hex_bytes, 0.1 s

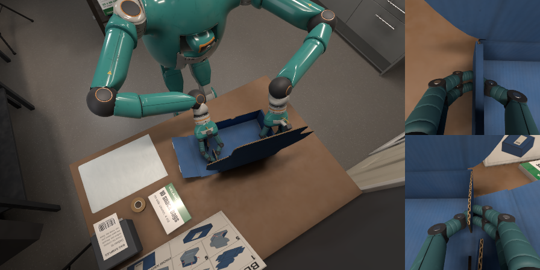R 56 779 247, 30 63 -72, -93 2 -37, 0, tips 0 -9 146, 12 7 146, -12 5 146. L 295 773 314, 12 88 -45, -96 -1 -28, 3, tips 0 16 141, 12 -5 142, -12 -4 143. Base. Camera 808, 1 92 40, 100 -1 0

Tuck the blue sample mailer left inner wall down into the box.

800800800800800800FFF800800800800800800800800800800800800800800800FFF8007ED7F88008107F8800800800800800800
